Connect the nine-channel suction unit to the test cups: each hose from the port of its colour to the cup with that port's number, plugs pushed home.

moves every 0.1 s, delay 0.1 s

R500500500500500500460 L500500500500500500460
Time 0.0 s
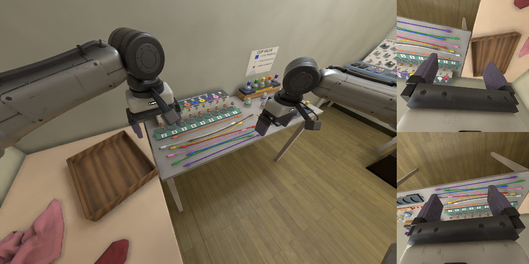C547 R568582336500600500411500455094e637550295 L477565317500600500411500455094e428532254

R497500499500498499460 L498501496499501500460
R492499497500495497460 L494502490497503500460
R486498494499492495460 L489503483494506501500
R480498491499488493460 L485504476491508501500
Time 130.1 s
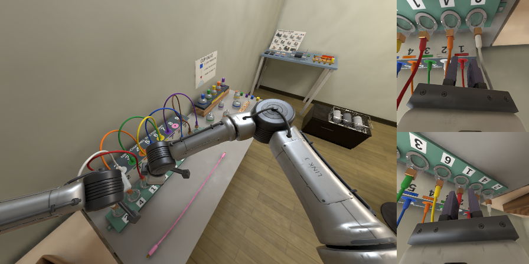C547 R462624307467594510513515402023e556564323 L435616290460588526427487433023e396541231

R525505506507492484500 L526500485484511499500
R530506511507491484500 L524501486484511498500
R533507516507491484500 L524501486485511498500
R534508518507492484500 L524501486485511499500
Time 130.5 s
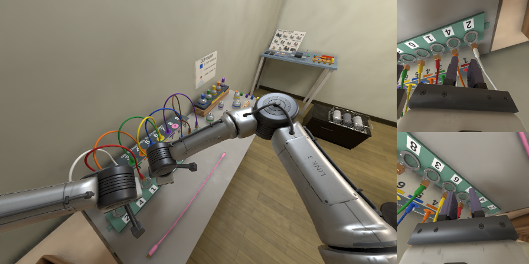C547 R475626312490598519531521408027e556558323 L448616283466594510416474453023e402539237

R535509519507492484500e507490499 L524501486484511499500
R536508519507492484500 L522502487484510498504
R536507519507492484500 L519503488484510498500
R535507519507492484500 L516506488484511499500
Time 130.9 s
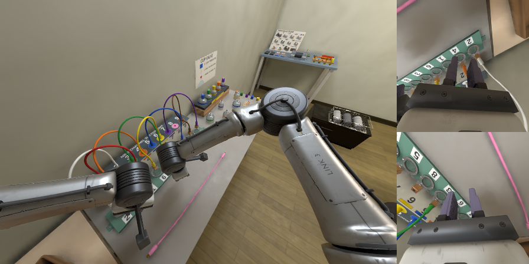C547 R489629319507596528545522414027e559555323 L456616279469595495410468471023e406540241

R535507519508492484500 L513509489485511499500
R535508519508492484500 L511511490485511498500e511509513
R534507519507492484500 L509512490484511499500
R535506519507492484500 L507513491484511499500
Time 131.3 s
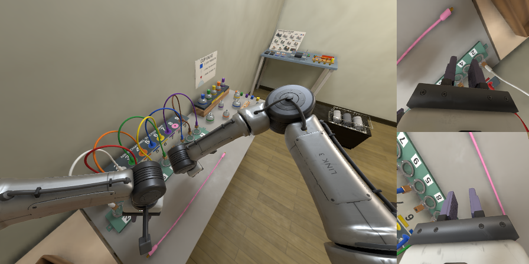C547 R503633328525588541560519423027e562553323 L462620274469592478406467494027e410543247

R535506520507492484500e512505502 L507513491485511499500
R534507519507492484500e514511503 L507513491485511498500
R534507519507491484500e516514503 L507513491484510499500
R533506518507491485500e515511502 L507512491484510499500
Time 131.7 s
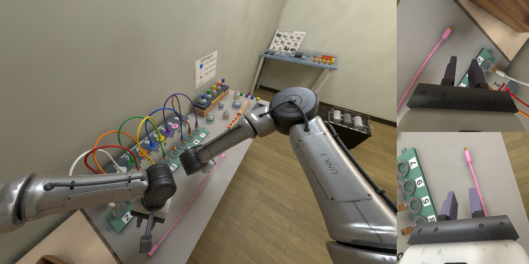C547 R518635336538575554573511432027e567555323 L465626270466586463406470517027e415550253

R531506517507493486500 L508512491485511499500
R525504515506494488500 L507512491485511498500
R518503511504495491500 L506512492485511498500
R512502507503497494500e508506501 L507512492485511499500
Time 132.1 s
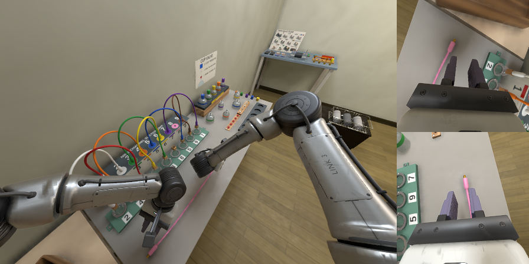C547 R530638343545562565581502441027e572558324 L468631266461577450410479538027e420557258

R506501503e508510501 L507512492485511499500
R503501501501500499500e508508501 L507512492485511499500
L506511492486510499500
L505509494488508499500e517507508
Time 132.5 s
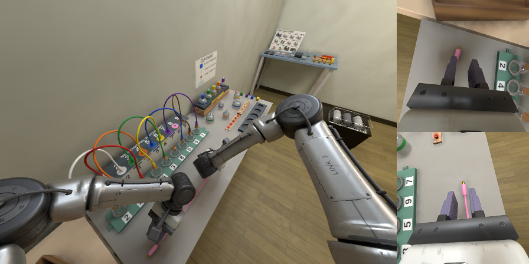C547 R533638345546558567582500443027e575561324 L471636263453564440418493557027e427567263

L503507496491506499500e514500506
L502504498495504500500e510497504
L501502498497502500500e505499502
Le503498501
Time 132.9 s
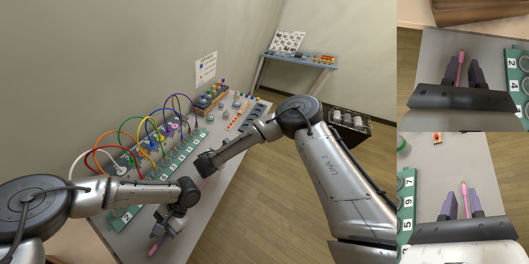C547 R533638345546558567582500443027e575561324 L472638261449559437422499562027e431567265

hold
hold
hold
R504505505 L496505495
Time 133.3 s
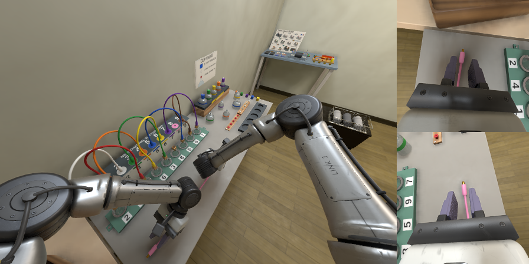C547 R533638345546558567582500443027e575561324 L473638261449559437422500563027e432566266

R508511510499499500500 L491510490500501500500
R509516512e510513501 L489515487
R508517512e513521501 L491516488500501500500
R507516509 L493515491500501500500
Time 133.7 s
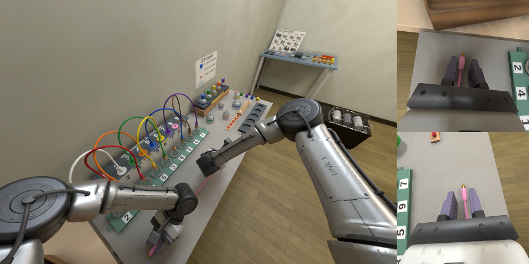C547 R535643349546559567583500444027e577564325 L469644257448559437423500564027e430569265

R505513506 L495512495
R502507503 L497507498
L499503499
R500501500500500500473 L500502500500500500473
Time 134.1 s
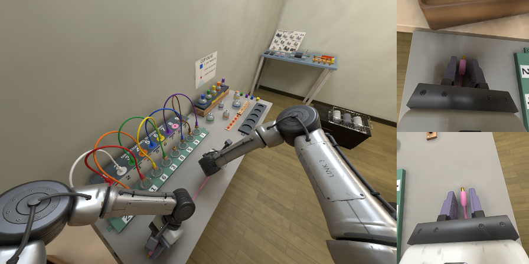C547 R537648351546559567583500444026e580570325 L467648255448559438423500564027e429572264

hold
hold
hold
hold
hold
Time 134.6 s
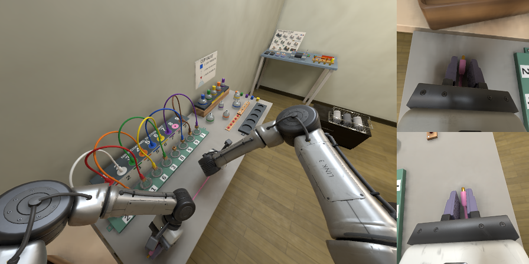C547 R537648351546559567582500443012e580570325 L468648255448558438423500564020e429572264

hold
hold
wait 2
R502499499498501502500 L501499499504499499500
R502495499496501506500e517501498 L502496500508498498500
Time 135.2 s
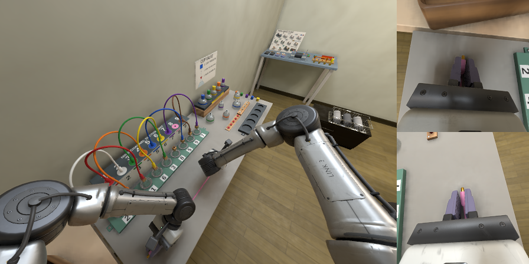C547 R537648351546559567583500444012e580570325 L467648255448558438423500564012e429572264

R502490500494502510500e529503495 L503492502512497497500
R502488501492503512500 L504489504514496496500
R503486500491503514500 L504487504516496496500
R502483500491503516500 L504485504518495496500
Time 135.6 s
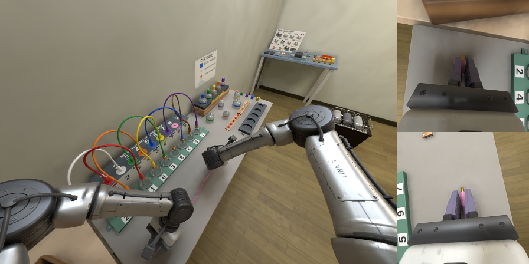C547 R538643351540570560580505441012e589568324 L469643256453570446421493560012e425566262

R503485500490503516500 L505486504518495495500
R502485499490503515500 L505486504518495495500
R502485499490503515500 L504486505518495496500e490476491
R502484500490503515500 L504485505517495496500
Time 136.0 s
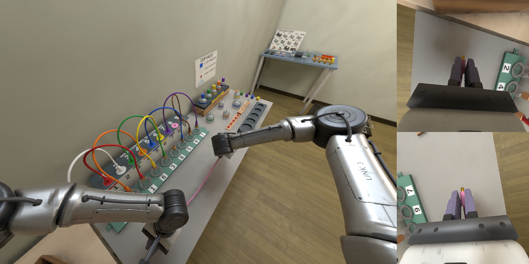C547 R539636351524585547575514436012e602566320 L470637258461585464416483551012e420557258

R502483501490503516500 L504485505518495495500
R502484500490504516500 L504486505518495495500
R502485499491504515500 L506486506517495496500
R502486499491505515500 L508487509517494497500
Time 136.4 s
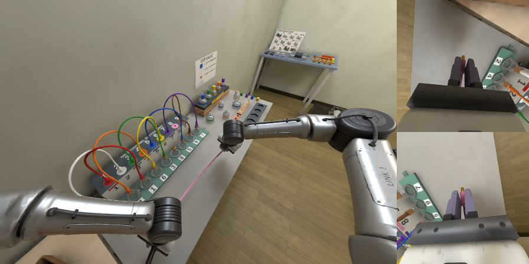C547 R540630351505595532568520430012e613565315 L472632260468594485411476539012e416549254

R502487499491507514500 L511488514517491497500
R501488498492508513500 L513489516516490497500
R501489498492509513500 L514490518515489497500
R501490498492510513500 L515491518515489497500
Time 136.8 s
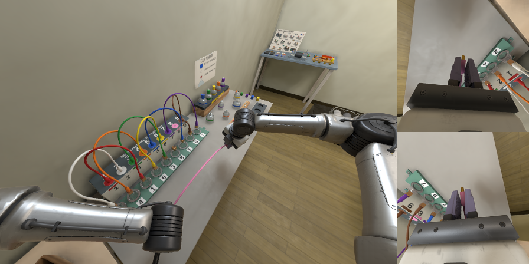C547 R540624350488597520557523421012e621566311 L476626265472596506406472521012e418544253

R501490498492510513500 L516491519515489497500
R501489498493509513500 L515490520516489497500
R498489500493510513500 L514490523515489497500
R494490503493510512500e504500497 L512491528514488497500
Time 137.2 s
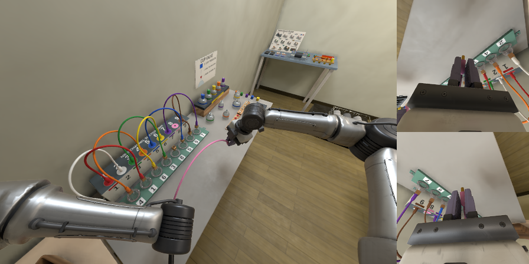C547 R541620350472595511540523411012e626567308 L483622273474594523404473499012e423542255

R486491508493511511500e496497503 L509493537513487497500
R480491512493512510500 L506494546512486498500
R474493516494512509500 L504495552510486498500e515504508
R471494519496511507500 L502496555509487498500e514506508
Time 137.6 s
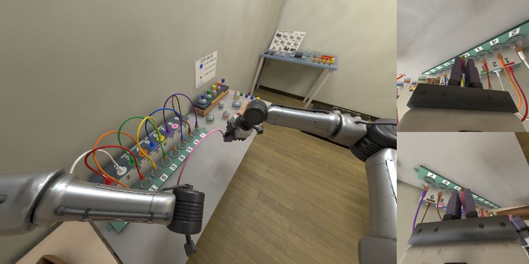C547 R535616352458590507521517404012e625567309 L487620289471589535405479476012e428542258

R469495520496511506500 L500498556508487497500e515509509
R468494520496511506500 L499498557507487497500e516511510
R469495520496511506500 L500498557507487498500e519513511
R469495520496511506500 L500497556508487498500e523514512
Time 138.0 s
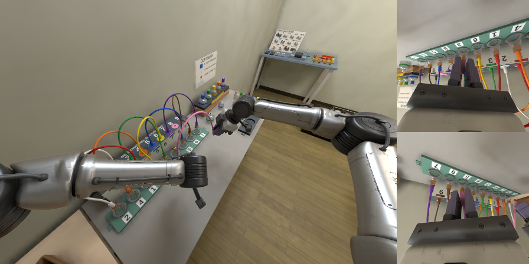C547 R522613360451587508503512401012e615567315 L487618313467586539412486455012e434545262

R469496519496511506500 L500498553507488498500e523515511
R467496519496511505500 L498499550507488498500e523517510
R464499519497511504500 L494503541506488498500e520517509
R459502520497511503500 L490505531505488498500e514515506
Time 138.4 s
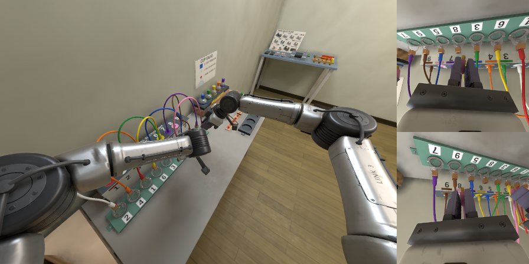C547 R508611369445583511486505401012e603567320 L486617335461583541422494438012e444552267

R455506519498510503500 L486508522503489498500e509512504
R453508518499508502500 L484510516502491499500e505512503
R454508517500506501500 L484509513501493500500
R458508516500504500500 L486508512501496500500
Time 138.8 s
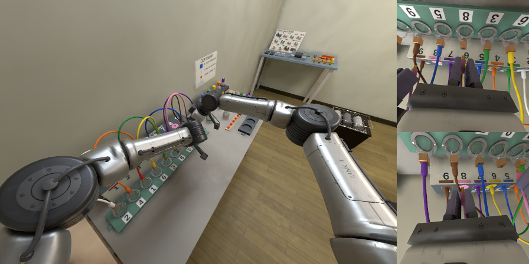C547 R490614376444581516472500404012e584568324 L480620346457582538433499426012e449558270

R466508513500503500500 L489508510500498500500
R475507509 L491507507500498500500
R486508505 L495508504
R494509502 L498509502
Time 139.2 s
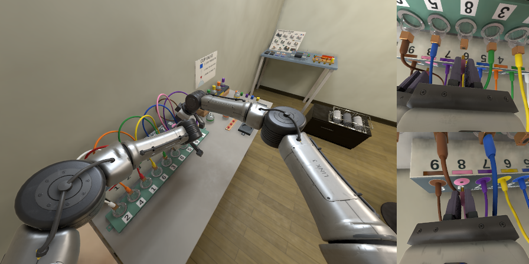C547 R474617382445581518468499405012e564572325 L475624350455582536437500422012e450563270

R498507500 L500506500
L500503500
R500501501
Re500497500
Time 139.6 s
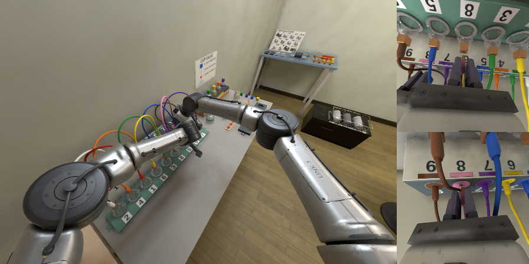C547 R473619382445581518468500405012e564573325 L475626350455582536437500422012e450564271

hold
hold
L500501500
hold
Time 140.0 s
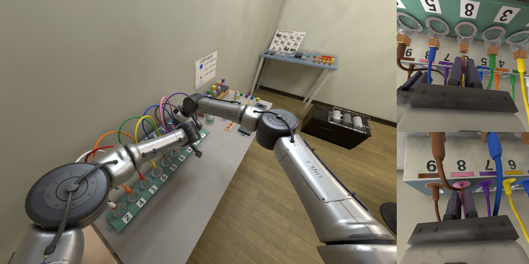C547 R473620382445581518468500405012e564573325 L475627351455582536437500422012e450564271

hold
R506495497
R514491493500499501500
R524488488500498501500
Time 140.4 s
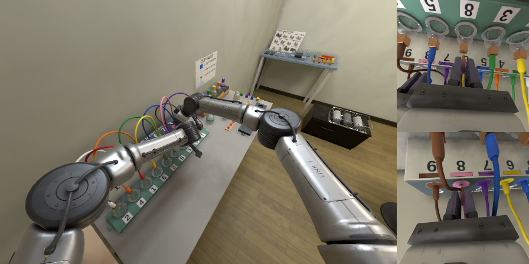C547 R475619381444581518468500405012e565573325 L474627351455582536437500422012e450565271

R530488483500497500500
R532490480500497500500e541490497
R530494480499497499500e537492495
R523498484499498499500e528495495
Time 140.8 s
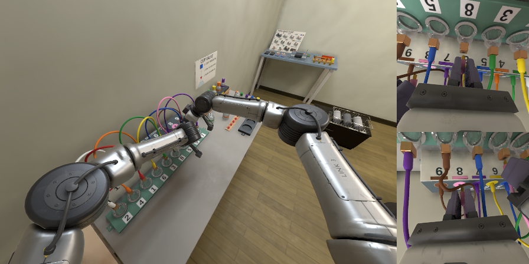C547 R487613374443580517472500404012e581568325 L475627351455582536437500422012e450564271

R515499489499498500500e517496497
R507500495e509498498
Re501499500
hold
